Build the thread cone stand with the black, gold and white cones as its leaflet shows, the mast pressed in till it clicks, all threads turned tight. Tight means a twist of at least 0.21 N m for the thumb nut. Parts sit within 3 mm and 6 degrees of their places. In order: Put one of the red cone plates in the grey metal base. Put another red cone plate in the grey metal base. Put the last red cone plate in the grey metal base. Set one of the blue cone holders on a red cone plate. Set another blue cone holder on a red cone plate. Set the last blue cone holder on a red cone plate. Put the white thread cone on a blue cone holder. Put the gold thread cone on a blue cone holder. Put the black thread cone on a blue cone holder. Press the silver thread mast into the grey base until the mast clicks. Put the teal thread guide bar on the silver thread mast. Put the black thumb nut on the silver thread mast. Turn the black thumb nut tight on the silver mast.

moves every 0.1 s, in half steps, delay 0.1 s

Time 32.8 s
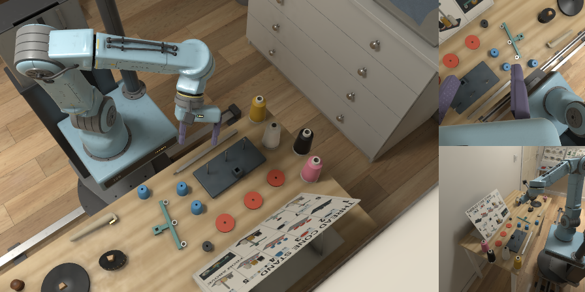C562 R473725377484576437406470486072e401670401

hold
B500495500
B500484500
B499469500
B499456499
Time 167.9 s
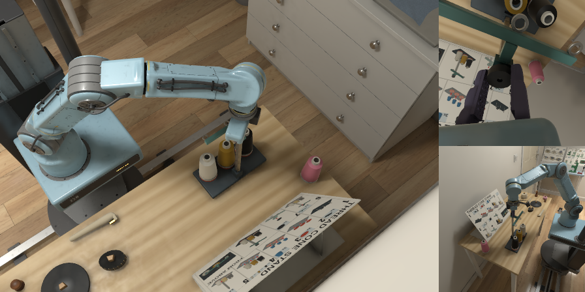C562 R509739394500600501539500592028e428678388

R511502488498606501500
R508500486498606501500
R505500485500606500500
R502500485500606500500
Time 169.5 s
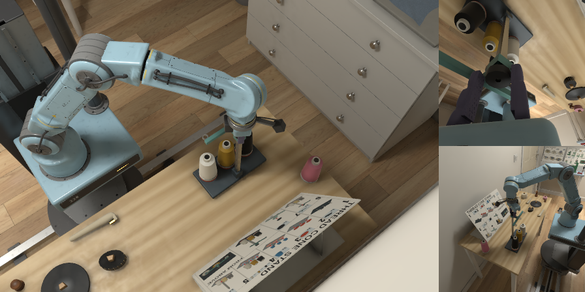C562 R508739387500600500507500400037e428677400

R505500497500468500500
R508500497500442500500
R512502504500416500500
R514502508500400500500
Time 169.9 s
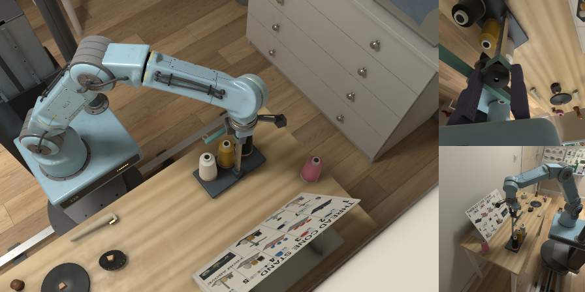C562 R509739386500600500530500405037e429677399

R512500511500392500500
R507498512498390501500
R504500514498394501500
R505502516501392502500
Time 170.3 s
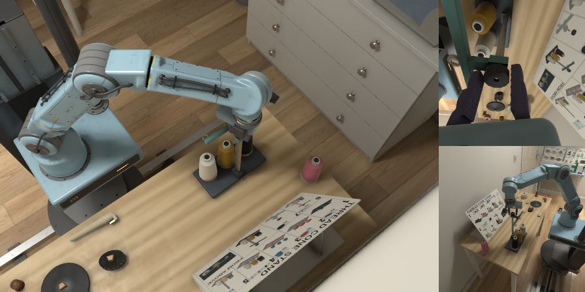C562 R512739388500600500589500455037e431679395

R502500515501392502500
R498500515500392500500
R492500514500390500500
R490500514500390500500
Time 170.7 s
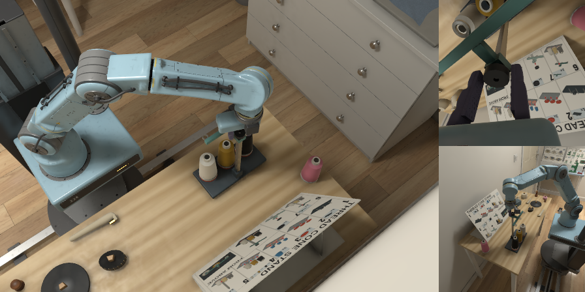C562 R512739392500600500594500535037e431679392

R489500509500394500500
R486500509500394500500e489496476
R484500505500394500500
R484500501500392500500
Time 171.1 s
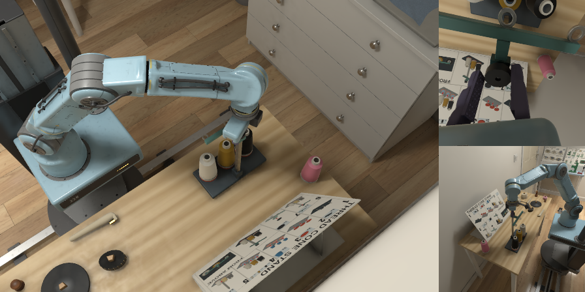C562 R510739394500600500538500592037e429678388

R486500500500392500500
R486500497500394500500
R486500492500396500500
R489500490500398500500
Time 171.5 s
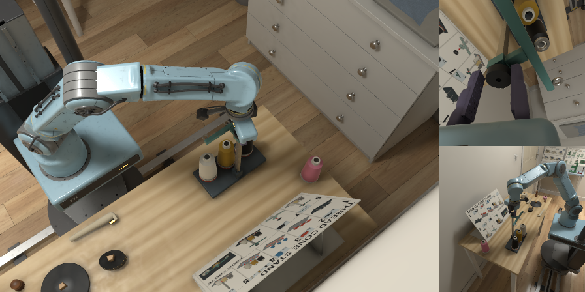C562 R506739394500600500458500591037e426677384

R491500489500400500500
R493500488501400502500
R495500484500402500500
R499502484500402500500e500510469
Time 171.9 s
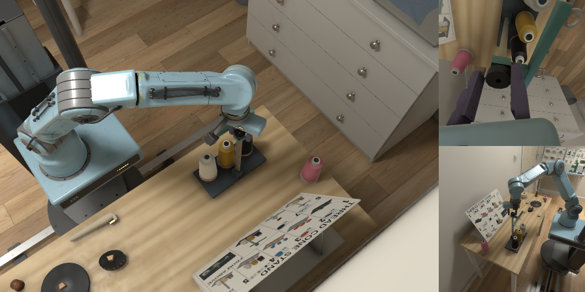C562 R504739392500600500407500535037e424677379

R500500486500402500500
R504500488500412500500
R504500491501430502500
R504500495501456502500
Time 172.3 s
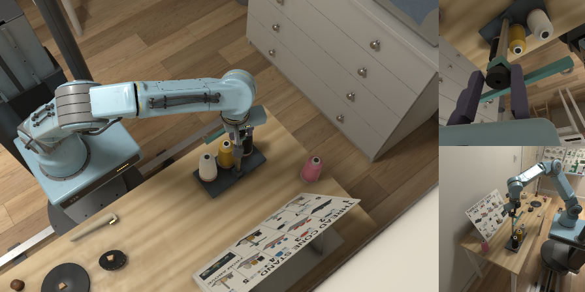C562 R504739389500600500406500465037e424679373

R504500500500482500463
R504500502
hold
hold
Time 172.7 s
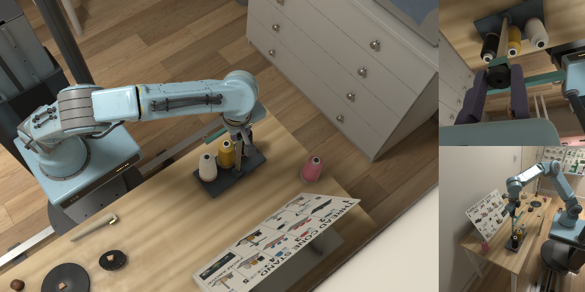C562 R505739388500600500416500446029e425681372

hold
hold
R499500503500524500500
R497500507500552500500
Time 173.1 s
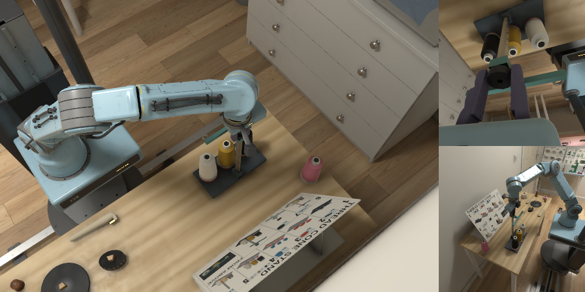C562 R505739388500600500415500447028e425681372

R498500508500574500500
R498500511500590500500
R500500512499598498500
R503500512499602498500
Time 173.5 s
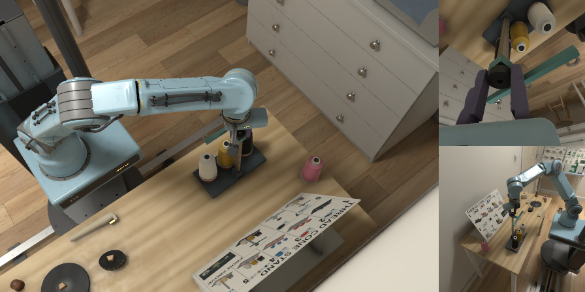C562 R504739390500600500400500496028e425679376

R507500512499604498500e505496518
R509500511499602498500
R513500509499600498500
R513500506499604498500
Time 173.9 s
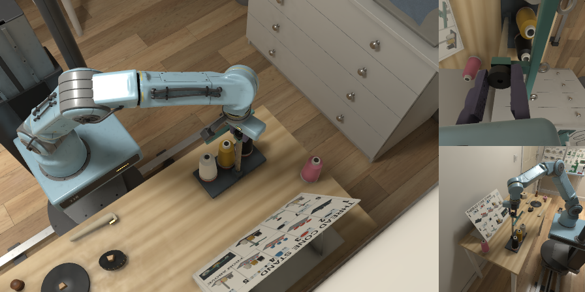C562 R505739393500600501427499568028e425677380

R517500504499604498500
R517500501497604499500
R518500498497606499500
R516500495497608499500
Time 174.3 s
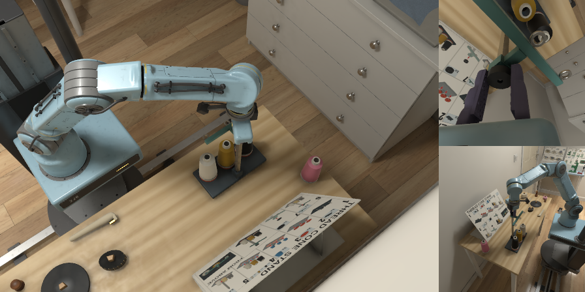C562 R507739394500600501497499600028e427677386

R516500492497606499500
R514500489497606499500
R513500487497606499500
R509500485498608501500
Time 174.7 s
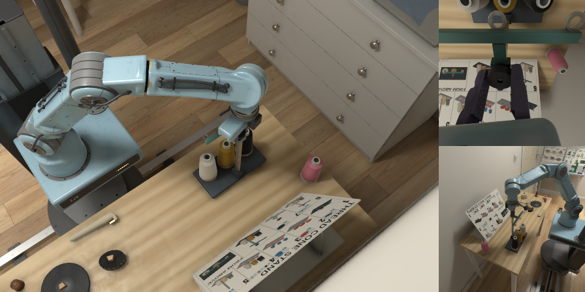C562 R510739393500600501572499570028e429678390

R506500484498608501500
R504500483498592501500
R501500487498570501500e502502503
R501500490498542501500
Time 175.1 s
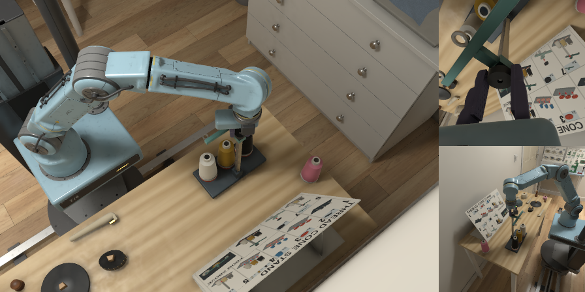C562 R512739391500600501600500499028e430678394

hold
hold
R501500494500506500500
R500500493500512500500
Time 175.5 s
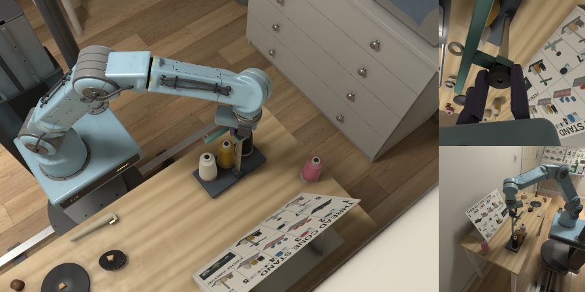C562 R512739390500600500598500481028e430678394

R500500493500512500500
R500500493498512501500
R500500493498514501500
R498500494500514500500
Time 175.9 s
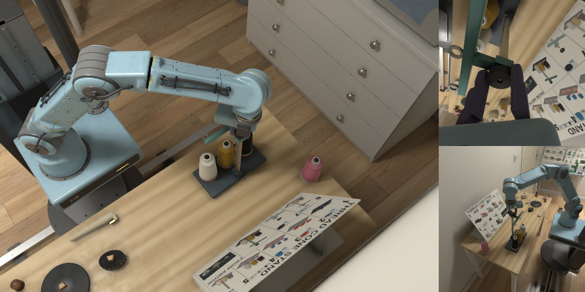C562 R512739390500600500596500472028e431678394

R498500494500514500500
R500500493498514501500
R500500493498514501500
R500500496500514500500
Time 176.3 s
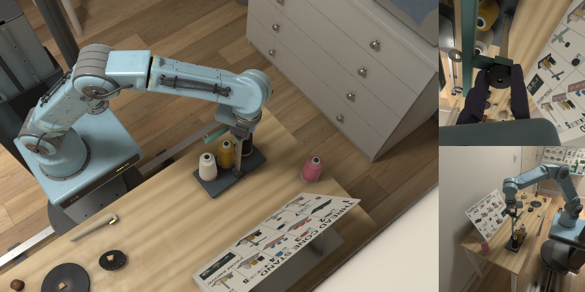C562 R511739389500600500592500462028e431678395

R500500496500514500500
R500500496500512500500
R500500496500510500500
R500500496500508500500
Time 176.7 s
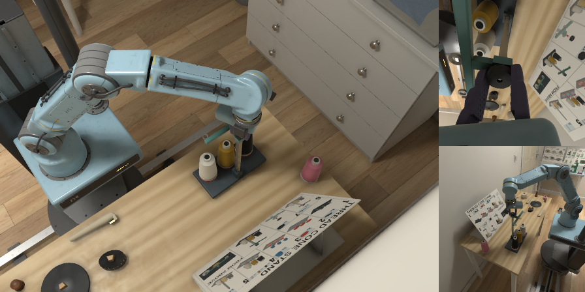C562 R511739389500600500588500453028e430678395

R501500497500506500500
R501500497500504500500
R501500497500504500500
R501500497500506500500
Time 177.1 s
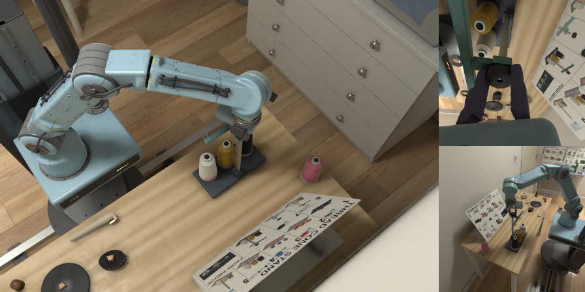C562 R511739389500600501586500449028e430678395

R501500497498506501500
R501500497498506501500
hold
R501500497500504500500
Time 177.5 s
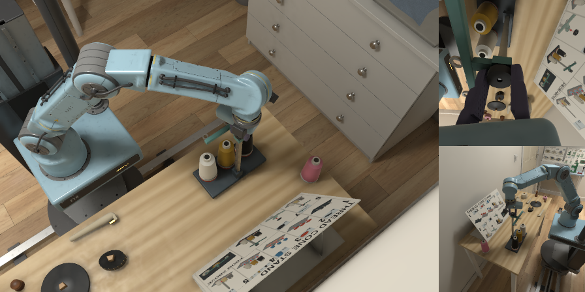C562 R511739389500600500584500446028e430678395

R501500497500506500500
R501500497500506500500
R501500497500506500500
R501500497500506500500
